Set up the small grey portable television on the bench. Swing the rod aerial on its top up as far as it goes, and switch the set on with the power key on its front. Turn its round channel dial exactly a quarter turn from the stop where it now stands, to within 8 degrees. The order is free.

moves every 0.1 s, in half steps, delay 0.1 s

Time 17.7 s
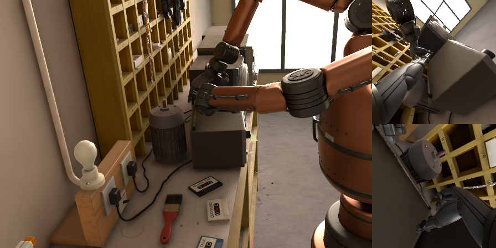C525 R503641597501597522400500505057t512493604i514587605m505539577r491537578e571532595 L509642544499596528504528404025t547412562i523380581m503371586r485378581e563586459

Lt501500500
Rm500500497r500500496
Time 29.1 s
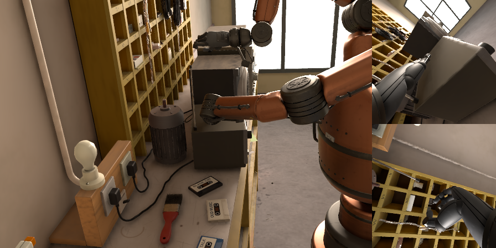C525 R505584572433541562426459447013t515521590i515558592m506537562r492534556e584510586 L513652547499596528504528404021t547413563i522380582m503378593r485382587e564593463

L518488421m501494494
L513492441r500498497
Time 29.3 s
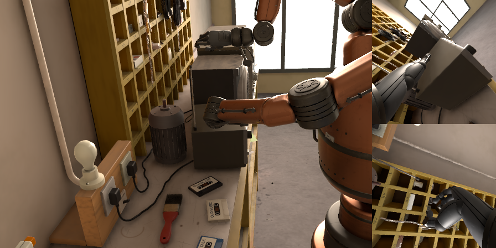C525 R506584572433541562426459447013t514521590i515558592m506537562r492534556e585509587 L515650537499596528504528404024t547413563i522380581m503374589r485380584e566591453

L508496466r500498497
L503498486
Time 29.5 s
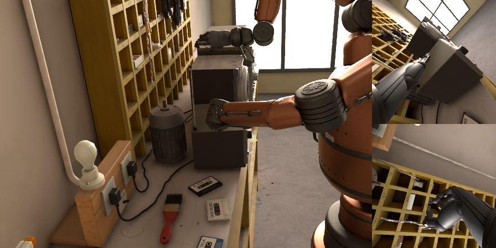C525 R506584572433541563425459447013t514521590i515558592m506537562r492534556e584509587 L516650532499596528504528404025t547413563i522380581m504371586r485379584e568590447

Le504506498
hold
